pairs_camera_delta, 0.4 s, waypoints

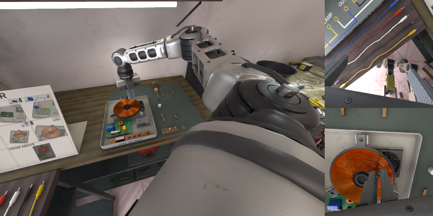R -168 -61 597, 0 71 70, 86 -36 36, 8. L -468 207 79, 0 71 71, 62 -56 56, 110. Base. Head -52 45. Camera 1283, 0 -71 -71

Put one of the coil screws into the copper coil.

R: position x=-46 y=-25 z=+37 rotation rx=+0.3 ry=-3.0 rz=-2.7 grip=-1 | L: position x=+0 y=+0 z=+0 | base forward=+0 left=+0 turn_left=+0.0
